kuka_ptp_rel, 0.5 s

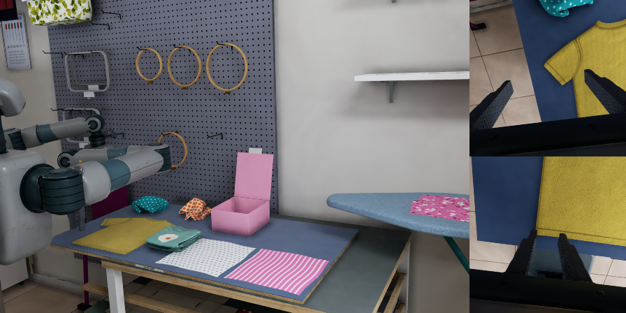R joints 91 2 -91 114 -90 89 -67, 410 102 79, 0 0 -100, -3 -100 0, 38. L joints 97 35 -85 92 94 -97 54, 657 192 182, 5 -1 -100, -6 -100 1, 128. Torso joints 525. Base. Camera -768 -1228 657, 86 47 -20, 47 -88 -4

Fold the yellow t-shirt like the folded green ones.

R: PTP_REL {A1 -0.05, A2 0.00, A3 -0.05, A4 0.00, A5 -0.07, A6 -0.03, A7 0.00}
L: PTP_REL {A1 0.85, A2 -0.14, A3 -1.80, A4 0.01, A5 1.91, A6 0.37, A7 1.54}
